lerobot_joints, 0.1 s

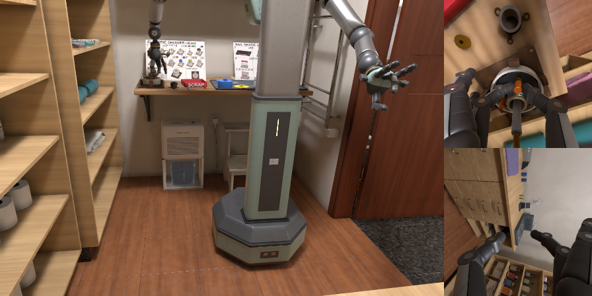R joints -42 24 -126 63 -4 -14 -58, -694 -149 1045, -92 25 -30, -32 -6 95, 44, tips 0 -31 145, 23 102 129, 0 30 147, -23 102 129. L joints 71 69 -97 67 -65 3 61, 462 601 946, 0 0 -100, -88 47 0, 8, tips 0 14 144, 23 -77 145, 0 -12 146, -23 -77 145. Torso joints 915. Base. Camera -1508 470 1220, 92 -14 -37, -14 -99 4
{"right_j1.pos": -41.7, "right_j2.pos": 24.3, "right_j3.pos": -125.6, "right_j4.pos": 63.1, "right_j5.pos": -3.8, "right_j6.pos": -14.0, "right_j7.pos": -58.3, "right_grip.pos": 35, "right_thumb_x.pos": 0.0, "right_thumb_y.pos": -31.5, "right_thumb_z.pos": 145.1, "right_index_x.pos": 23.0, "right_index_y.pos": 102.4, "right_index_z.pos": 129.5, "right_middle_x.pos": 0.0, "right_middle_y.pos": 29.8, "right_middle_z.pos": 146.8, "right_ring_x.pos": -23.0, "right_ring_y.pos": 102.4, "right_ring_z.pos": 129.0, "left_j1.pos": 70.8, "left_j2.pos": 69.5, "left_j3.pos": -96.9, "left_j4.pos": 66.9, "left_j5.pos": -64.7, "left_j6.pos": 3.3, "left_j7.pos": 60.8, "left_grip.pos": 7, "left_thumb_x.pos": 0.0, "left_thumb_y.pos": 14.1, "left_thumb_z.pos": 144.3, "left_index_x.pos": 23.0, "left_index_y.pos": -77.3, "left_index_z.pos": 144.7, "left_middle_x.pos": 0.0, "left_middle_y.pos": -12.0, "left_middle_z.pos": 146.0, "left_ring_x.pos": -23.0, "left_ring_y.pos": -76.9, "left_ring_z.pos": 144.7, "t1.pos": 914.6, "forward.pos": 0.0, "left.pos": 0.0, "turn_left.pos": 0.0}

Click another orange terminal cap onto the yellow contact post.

{"right_j1.pos": -41.7, "right_j2.pos": 24.3, "right_j3.pos": -125.6, "right_j4.pos": 63.1, "right_j5.pos": -3.8, "right_j6.pos": -14.0, "right_j7.pos": -58.3, "right_grip.pos": 35, "right_thumb_x.pos": 0.0, "right_thumb_y.pos": -32.4, "right_thumb_z.pos": 144.7, "right_index_x.pos": 23.0, "right_index_y.pos": 102.3, "right_index_z.pos": 129.5, "right_middle_x.pos": 0.0, "right_middle_y.pos": 29.6, "right_middle_z.pos": 146.2, "right_ring_x.pos": -23.0, "right_ring_y.pos": 101.9, "right_ring_z.pos": 129.5, "left_j1.pos": 70.8, "left_j2.pos": 69.5, "left_j3.pos": -96.9, "left_j4.pos": 66.9, "left_j5.pos": -64.6, "left_j6.pos": 3.3, "left_j7.pos": 60.8, "left_grip.pos": 0, "left_thumb_x.pos": 0.0, "left_thumb_y.pos": 6.7, "left_thumb_z.pos": 141.7, "left_index_x.pos": 23.0, "left_index_y.pos": -77.2, "left_index_z.pos": 144.7, "left_middle_x.pos": 0.0, "left_middle_y.pos": 0.3, "left_middle_z.pos": 141.3, "left_ring_x.pos": -23.0, "left_ring_y.pos": -77.1, "left_ring_z.pos": 144.6, "t1.pos": 914.6, "forward.pos": -0.1, "left.pos": 0.0, "turn_left.pos": 0.0}
